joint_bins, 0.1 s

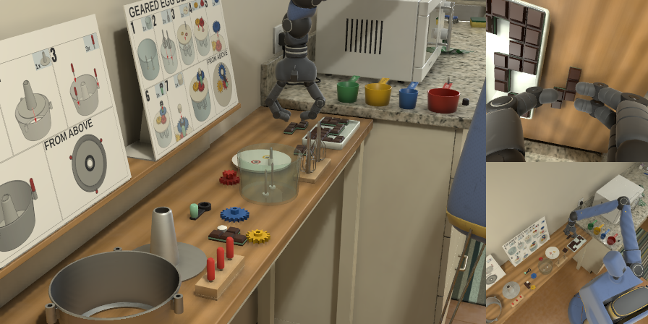R joints 118 17 -114 105 -68 21 142, 717 15 32, 0 -1 -100, 83 56 -1, 26, tips 0 -25 158, 15 23 160, -15 23 160. Torso joints 555. Base. Camera -509 1444 638, 66 -66 -36, -71 -71 0

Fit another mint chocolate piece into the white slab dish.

128 128 128 127 128 128 134 42 128 128 128 128 129 128 128 128 128 127 128 128 128
